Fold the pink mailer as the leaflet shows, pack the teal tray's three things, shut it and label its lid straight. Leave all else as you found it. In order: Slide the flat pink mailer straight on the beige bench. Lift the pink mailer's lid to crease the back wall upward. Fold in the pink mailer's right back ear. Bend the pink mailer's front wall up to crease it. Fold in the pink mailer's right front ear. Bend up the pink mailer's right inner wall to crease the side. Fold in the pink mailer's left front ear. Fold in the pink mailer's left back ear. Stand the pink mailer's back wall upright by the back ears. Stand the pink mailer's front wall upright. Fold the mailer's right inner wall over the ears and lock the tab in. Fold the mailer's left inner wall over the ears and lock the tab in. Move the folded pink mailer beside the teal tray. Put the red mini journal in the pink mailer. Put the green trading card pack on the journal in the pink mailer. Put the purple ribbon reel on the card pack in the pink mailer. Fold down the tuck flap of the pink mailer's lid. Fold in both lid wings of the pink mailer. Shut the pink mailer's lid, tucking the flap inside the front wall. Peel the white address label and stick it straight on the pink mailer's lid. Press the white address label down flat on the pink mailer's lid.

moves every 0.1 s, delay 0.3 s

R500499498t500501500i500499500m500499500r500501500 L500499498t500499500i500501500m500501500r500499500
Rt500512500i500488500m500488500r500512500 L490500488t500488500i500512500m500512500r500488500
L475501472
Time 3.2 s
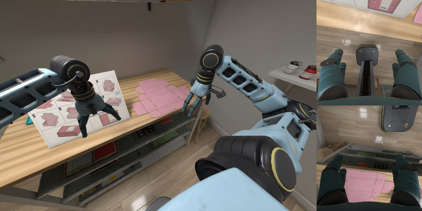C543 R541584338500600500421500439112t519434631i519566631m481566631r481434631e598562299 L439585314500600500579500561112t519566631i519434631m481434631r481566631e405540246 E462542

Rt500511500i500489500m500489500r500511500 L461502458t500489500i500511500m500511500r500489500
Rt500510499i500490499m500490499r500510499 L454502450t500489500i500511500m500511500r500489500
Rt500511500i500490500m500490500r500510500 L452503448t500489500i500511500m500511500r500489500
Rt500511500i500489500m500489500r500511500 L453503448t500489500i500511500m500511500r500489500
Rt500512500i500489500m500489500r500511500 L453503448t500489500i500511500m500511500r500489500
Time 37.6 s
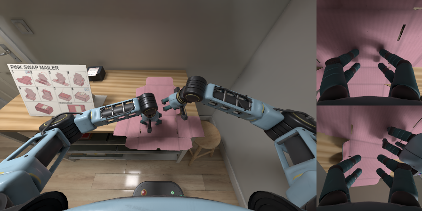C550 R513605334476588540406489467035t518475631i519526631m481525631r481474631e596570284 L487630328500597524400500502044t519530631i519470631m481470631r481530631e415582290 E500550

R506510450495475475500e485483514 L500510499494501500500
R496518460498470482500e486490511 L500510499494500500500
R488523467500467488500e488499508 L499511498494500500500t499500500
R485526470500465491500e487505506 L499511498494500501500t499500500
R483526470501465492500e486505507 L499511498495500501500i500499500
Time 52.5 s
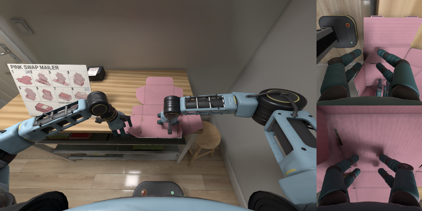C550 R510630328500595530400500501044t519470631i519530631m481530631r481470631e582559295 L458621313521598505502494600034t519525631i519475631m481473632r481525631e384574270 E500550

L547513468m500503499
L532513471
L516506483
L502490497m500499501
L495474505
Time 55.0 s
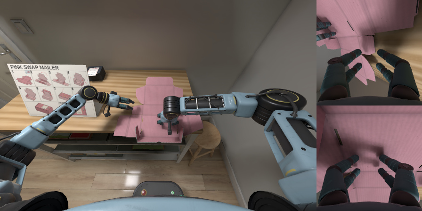C550 R510630328501595531400500502044t519470631i519530631m481530631r481470631e582559294 L452623353573563526432562539034t519525631i519475631m481475631r481525631e389586266 E500550

L525500502
L523498499500499501500e504499506
L521485490500496507500
L518470480500493513500
L520468479502493515500
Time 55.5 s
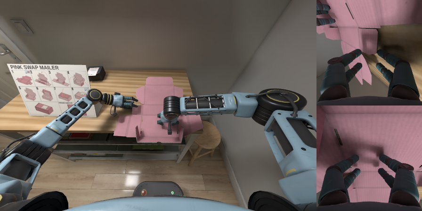C550 R510630328501595531400500502044t519470631i519530631m481530631r481470631e582559294 L460625356577557528436568536034t519525631i519475631m481475631r481525631e393588269 E500550

Ri500503502 L523475483503493513500
L526483488504494511500
L529487490505494511500
L538495493509493512500
L546504496513492513500t500498500
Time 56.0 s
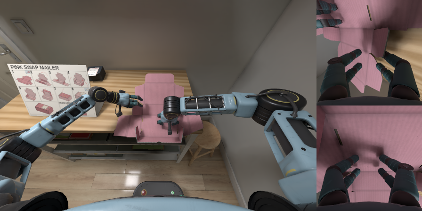C550 R510630328501595531400500502044t519470631i519530631m481530631r481470631e582559294 L469616350563569536423555531035t519527631i519475631m481475631r481525631e388582270 E500550

L548516502516491511500
L543525507517492509500
Rt501503501 L529522507512495506500t500498499
L515511505506497503500
L504491504498498502500
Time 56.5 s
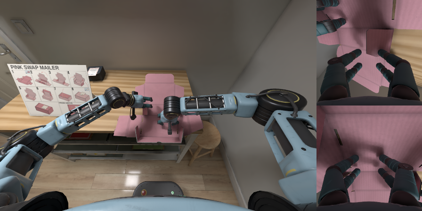C550 R510630328500595531400500501044t519470631i519530631m481530631r481470631e582559294 L485617348546571553411536529035t519526631i519475631m481475631r481525631e399587276 E500550

Rt501502500 L499473505491498502500
L497461507487498502500
Ri500503501 L497458507486499502500
L498469504490500502500t500501501
hold
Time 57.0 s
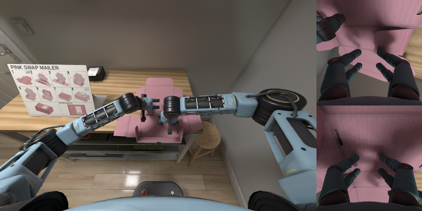C550 R510630328500595531400500502044t519470631i519530632m481530631r481470631e582559294 L489615351540572557408531526033t519524630i519475631m481475631r481525631e404586281 E500550

hold
Ri500502501
Rt501501500
hold
hold
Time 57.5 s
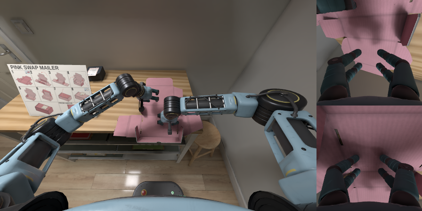C550 R510630328500595531400500502044t519471631i519531631m481530631r481470631e582559294 L489606352538579549408531522034t519525631i519475631m481475631r481525631e406582285 E500550

hold
L497499501487490495500t500509500i500491500m500491500r500509500
L494498501475481490500
L491497501466474486500
L490497500463472485500
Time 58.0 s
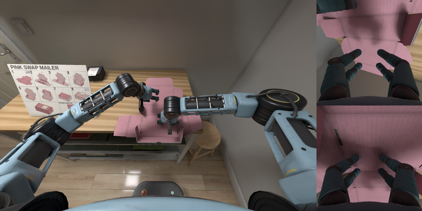C550 R510630328500595531400500502044t519470631i519530631m481530631r481470631e582559294 L489606352538579548408532521034t519525631i519475631m481475631r481525631e406582285 E500550

L490497500462471484500
L490497500462471484500
L490498500462471485500
Ri500502501 L489498500462472485500
Rt501501501 L489498500462472485500
